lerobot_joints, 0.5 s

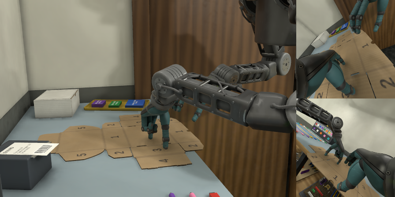R joints -32 29 -34 135 -18 -24 23, 308 -22 62, 44 33 -83, 68 48 55, 68, tips 15 5 124, 21 88 126, 4 88 125, -12 89 122. L joints 4 37 -30 119 47 -65 -21, 403 119 16, 0 0 -100, -50 87 0, 55, tips 15 1 124, 15 -94 125, 6 -44 74, -10 -40 66. Torso joints 419. Base. Camera 366 1053 349, 6 -97 -21, -100 -6 -2
{"right_j1.pos": -32.4, "right_j2.pos": 29.4, "right_j3.pos": -34.5, "right_j4.pos": 135.0, "right_j5.pos": -18.4, "right_j6.pos": -23.6, "right_j7.pos": 22.6, "right_grip.pos": 71, "right_thumb_x.pos": 15.2, "right_thumb_y.pos": 5.2, "right_thumb_z.pos": 124.5, "right_index_x.pos": 21.4, "right_index_y.pos": 88.4, "right_index_z.pos": 125.7, "right_middle_x.pos": 3.9, "right_middle_y.pos": 88.3, "right_middle_z.pos": 125.2, "right_ring_x.pos": -12.4, "right_ring_y.pos": 89.2, "right_ring_z.pos": 121.7, "left_j1.pos": 3.9, "left_j2.pos": 36.8, "left_j3.pos": -29.9, "left_j4.pos": 118.7, "left_j5.pos": 46.8, "left_j6.pos": -65.3, "left_j7.pos": -21.3, "left_grip.pos": 57, "left_thumb_x.pos": 15.0, "left_thumb_y.pos": 1.3, "left_thumb_z.pos": 124.4, "left_index_x.pos": 15.2, "left_index_y.pos": -94.0, "left_index_z.pos": 125.3, "left_middle_x.pos": 6.4, "left_middle_y.pos": -43.7, "left_middle_z.pos": 74.4, "left_ring_x.pos": -9.9, "left_ring_y.pos": -40.4, "left_ring_z.pos": 66.1, "t1.pos": 418.6, "forward.pos": 0.0, "left.pos": 0.0, "turn_left.pos": 0.0}

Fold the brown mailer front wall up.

{"right_j1.pos": -35.0, "right_j2.pos": 28.4, "right_j3.pos": -32.3, "right_j4.pos": 132.1, "right_j5.pos": -20.6, "right_j6.pos": -16.9, "right_j7.pos": 23.5, "right_grip.pos": 71, "right_thumb_x.pos": 15.3, "right_thumb_y.pos": 4.9, "right_thumb_z.pos": 124.5, "right_index_x.pos": 21.5, "right_index_y.pos": 87.7, "right_index_z.pos": 125.8, "right_middle_x.pos": 3.8, "right_middle_y.pos": 87.7, "right_middle_z.pos": 125.4, "right_ring_x.pos": -12.5, "right_ring_y.pos": 89.7, "right_ring_z.pos": 121.7, "left_j1.pos": 4.5, "left_j2.pos": 36.2, "left_j3.pos": -30.8, "left_j4.pos": 117.7, "left_j5.pos": 45.5, "left_j6.pos": -66.1, "left_j7.pos": -20.8, "left_grip.pos": 59, "left_thumb_x.pos": 15.1, "left_thumb_y.pos": 1.4, "left_thumb_z.pos": 124.3, "left_index_x.pos": 14.2, "left_index_y.pos": -98.0, "left_index_z.pos": 125.3, "left_middle_x.pos": 6.4, "left_middle_y.pos": -43.7, "left_middle_z.pos": 73.7, "left_ring_x.pos": -9.7, "left_ring_y.pos": -40.4, "left_ring_z.pos": 66.6, "t1.pos": 418.0, "forward.pos": -0.1, "left.pos": 0.1, "turn_left.pos": 0.0}
